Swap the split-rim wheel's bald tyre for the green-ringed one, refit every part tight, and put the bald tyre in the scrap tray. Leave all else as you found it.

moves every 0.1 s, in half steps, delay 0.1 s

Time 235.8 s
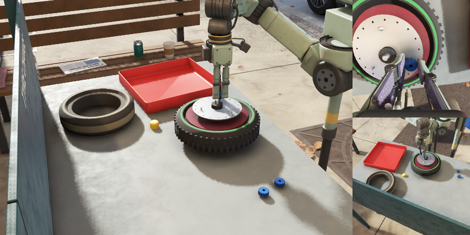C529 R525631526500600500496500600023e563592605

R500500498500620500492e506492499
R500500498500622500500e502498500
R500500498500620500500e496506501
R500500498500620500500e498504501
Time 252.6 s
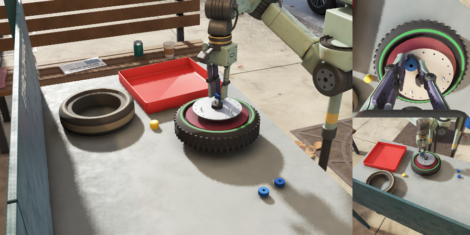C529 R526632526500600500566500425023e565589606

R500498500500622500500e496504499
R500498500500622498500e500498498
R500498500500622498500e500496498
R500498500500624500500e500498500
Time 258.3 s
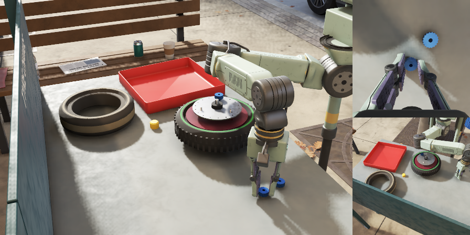C529 R546658448500600500595500467023e528612535

hold
R500498500
R500484500
R499466504500496500500
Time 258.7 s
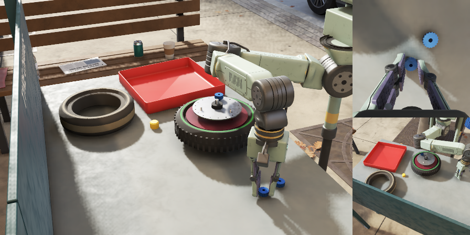C529 R546658448500600500595500467023e529612535

R492438515500480500500e510452517
R483414529500460500500e513444530
R472398549500432500500e511460542
R464400565500410498500e512462554
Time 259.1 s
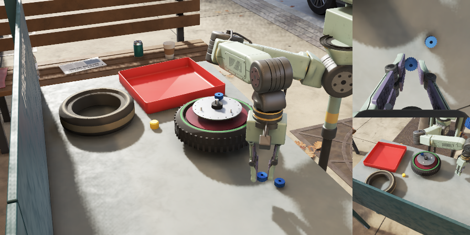C529 R544645451500600500598500482023e530604538

R457416576500398498500e511468564
R458440581502394500500e513476569
R457472578502392500500e514484571
R455492578502390500500e517488576
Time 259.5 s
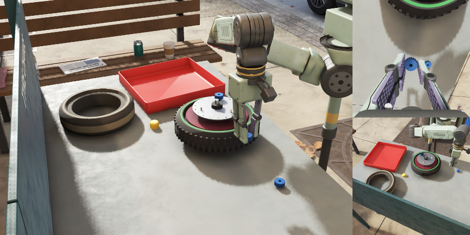C529 R536628466500600499586500550023e533597551

R457500578500392500500e512506573
R457500578500394500500e514508569
R457502576502394500500e514512563
R459502577502394500500e517510559
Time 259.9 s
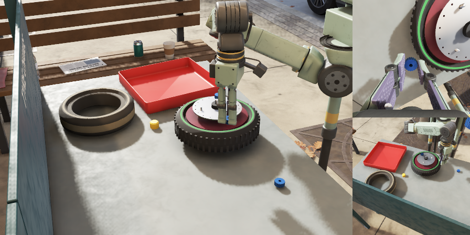C529 R527626483500600499524501597023e536597567

R460500573500398500500e518510556
R458500574500396500500e520508554
R461500571500402500500e525500551
R464500565501410502500e524498545
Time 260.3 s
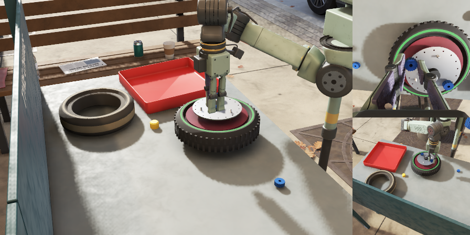C529 R518627499501600500450501587023e540600580

R474502549501432502500e523492534
R482506531500454500500e513496522
R490506514500476500500
hold
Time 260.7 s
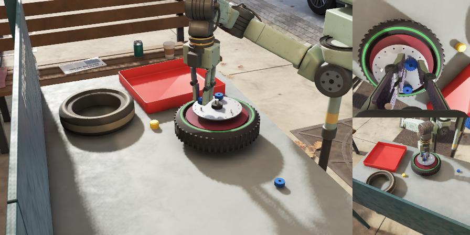C529 R512627510500600500414500551023e544599588

hold
hold
R502502500
R500506500
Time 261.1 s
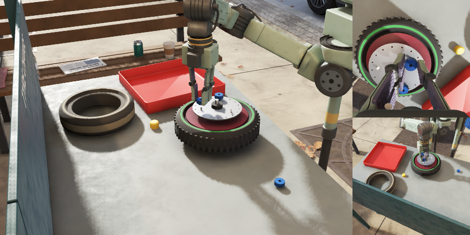C529 R512628511500600500412500548023e544600588

R500512500
R500516500
R500516500
R500514500
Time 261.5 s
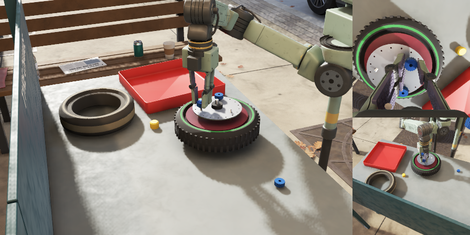C529 R512630511500600500412500548023e544601589

hold
hold
R500504500500550500500
R500504500500600500500
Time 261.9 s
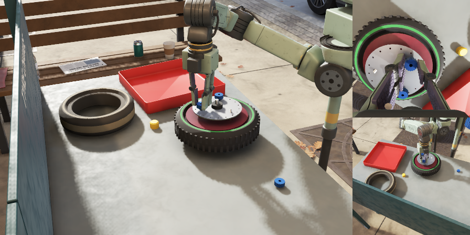C529 R512631511500600500414500551023e544602589

R500504500500618500500e526452504
R500504500500620500500
R500504500500622500500
R498504500500622500500e511480498
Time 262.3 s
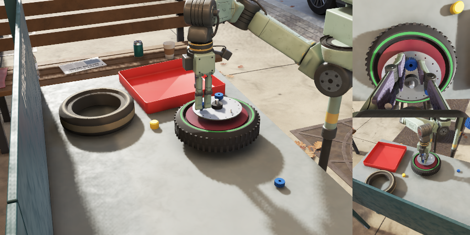C529 R512631511500600500484500599023e549593590

R498504500500622498500e502494499
R498504500500622500500e500498500
R498504500500624500500e498504500
R498502500500622500500e500500500
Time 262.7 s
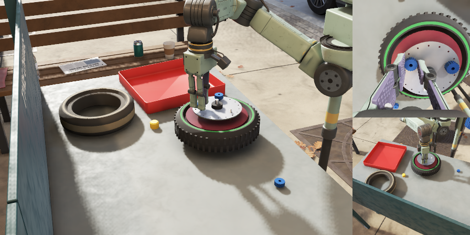C529 R512631511500600500558500581023e550590590

R498502500500624500500e500500500
R498502501500622500500e496506499
R498502501500624500500e500498498
R498502501500622498500e500498498
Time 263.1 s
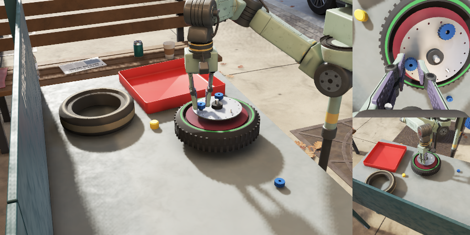C529 R512631510500600500600500494023e550590590

R498502501500622498500e494506499
R500502502500624498500e500498500
R500500502500624500500e500500500
R500500502502622500500e502496499
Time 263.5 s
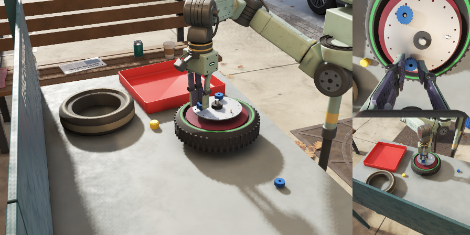C529 R512631510500600500557500418023e550590590

R500500502500622498500e500496498
R500500502500622500500e498504500
R500500502502622499500e500498498
R500500502500622498500e500498500
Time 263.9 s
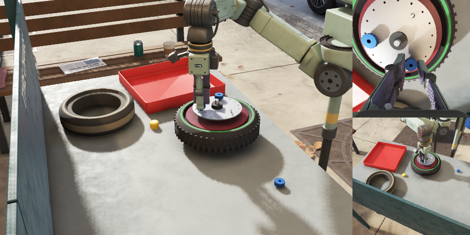C529 R512631510500600500472500404023e550590590

R501500502500622500500e498504501
R501500502502622500500e502496499
R502500500502622499500e507486497
R502500500500612498500e507488497
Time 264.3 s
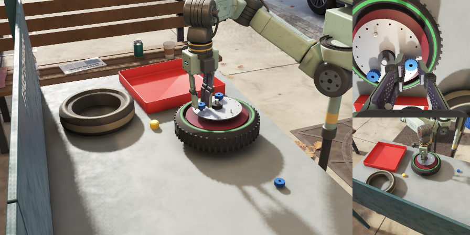C529 R512631511500600500407500463023e551589590

R500500500500570500500
R500500500500526498500
hold
hold
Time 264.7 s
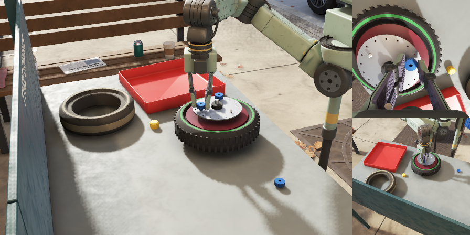C529 R512631511500600500400500505023e552587590

R500500500500450500510
R502500499500400500508e473544502
R500500498500378500500
R500500500500378500500
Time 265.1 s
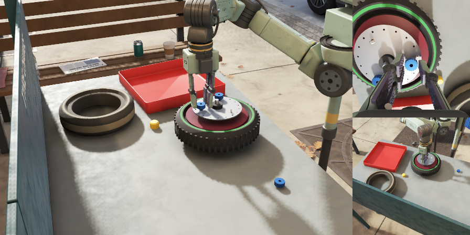C529 R512631511500600500405500470028e549592590

R500500500500380500500e486526497
R500500500500378500500e491516496
R500500500500376500500e497504497
R500500500500378500500e496504499
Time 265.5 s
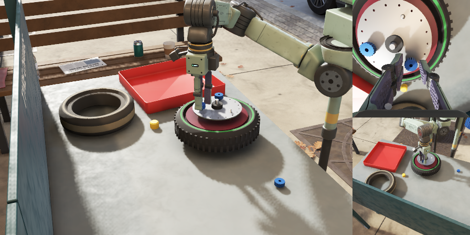C529 R512631510500600500474500403031e546598590

R500500500500378500500e502496500
R500500500500376500500e500500500
R500500502500378500500e502498500
R500500500500378500500e502496500
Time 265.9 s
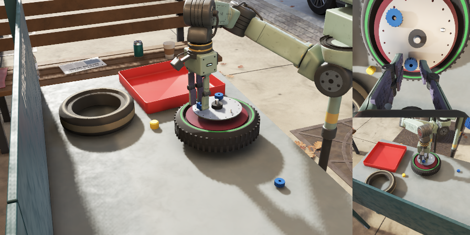C529 R512631510501600500560500420031e545598589

R500500500500380500500e500500500
R500500500500378500500e502496500
R500500500500376500500e500502502
R500500500500376500500e501498502
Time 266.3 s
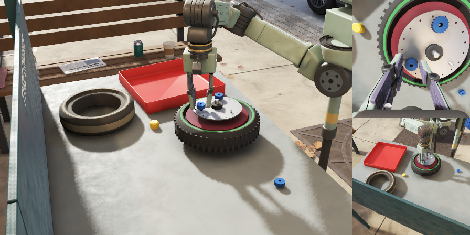C529 R512631510500600500600500497031e546598589

R500500500498380500500e498508501
R500500500498378500500e500504502
R500500500500380500500e500500500
R500500500500376500500e500500500
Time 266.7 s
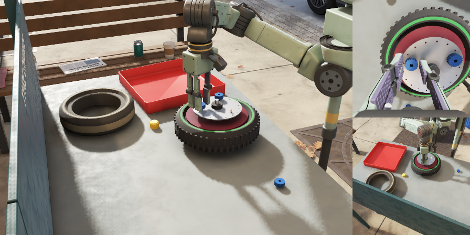C529 R512631510500600500564500576031e545599589

R500500500500380500500e502496500
R500500500500378500500e500502500
R500500500500380500500e502496500
R500500500500394500486
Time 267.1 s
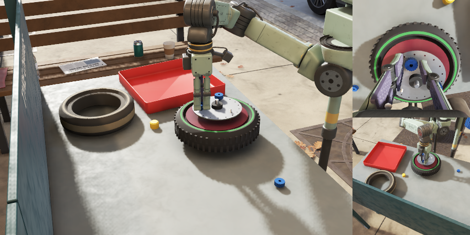C529 R512631510500600500482500598031e545599589

R500500500500476500500e506490501
R500502500500566500500
R500500500500612500500
R500500498500624500500
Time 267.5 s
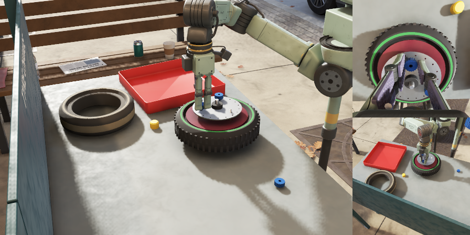C529 R512632511500600500484500599023e547596590

R500500498500622500500e514474501
R500500498500620500492e508488502
R500500498500620500500e502496500
R500500498500622500500e496506499
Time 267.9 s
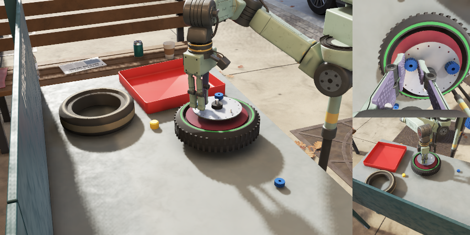C529 R512632511500600500559500581023e550590590

R500500498500624500500e500498498
R499500498500620500500e500498498
R498500500500620500500e500498498
R498500500500620500500e500498498
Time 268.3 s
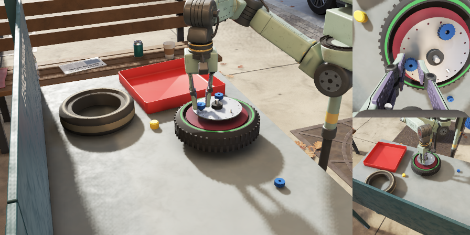C529 R512632511500600500600500493023e551590590

R498500500500620500500e496504499
R498500500500624500500e498500500
R498500500500620500500e500498498
R498500500500622500500e496506499
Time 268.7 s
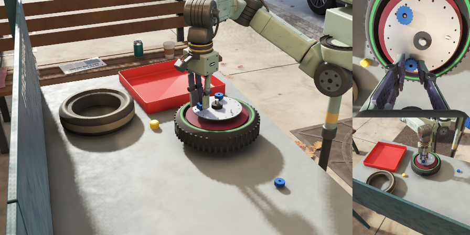C529 R512632510500600500566500425023e550590590

R498500500500620500500e500498498
R500500500500620500500e500498500
R500500500500622500500e496506499
R500500502500624500500e502498500
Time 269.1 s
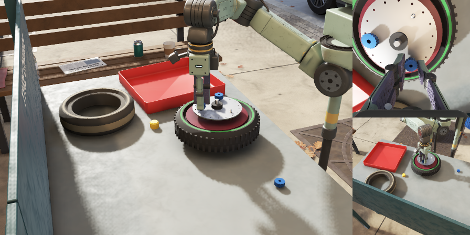C529 R512632510500600500473500404023e550590590

R500500502500624500500e502498500
R500500502500624500500e502496500
R500500500500622500500e502496500
R500500500500614500500
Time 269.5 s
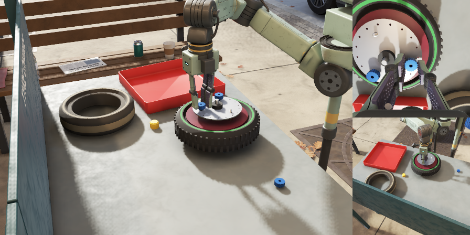C529 R512632510500600500407500462023e551590590

R500500500500572500500
hold
R502500500500504500500
hold
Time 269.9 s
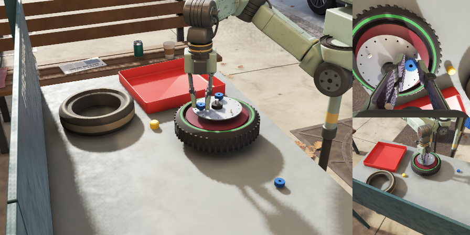C529 R512632510500600500400500504023e553586590

hold
R500500500500450500510e483528502
R500498500500400500508
R502498500500376500500
R502500500500376500500
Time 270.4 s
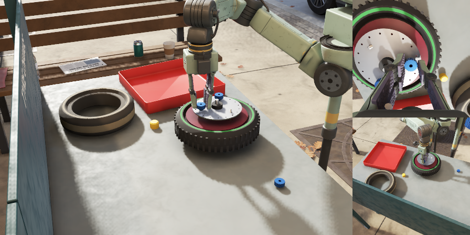C529 R512632510500600500404500471026e550591590

R500502500500378500500
R498500500500380500500e488522497
R500500500500380500500e497504497
R500500500500378500500e500500500
